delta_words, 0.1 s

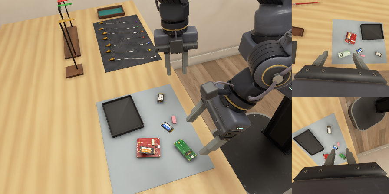R 64 430 499, 6 99 -15, 100 -6 -2, 34. L 98 458 295, -48 88 -5, -21 -5 98, 82. Camera 603, -5 73 68, 100 6 0

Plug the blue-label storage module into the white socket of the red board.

R left 8 down 15 near 16 tipnear 1 ccw 9 tipleft 1 L left 9 down 9 near 1 tipnear 1 cw 2 tipleft 4
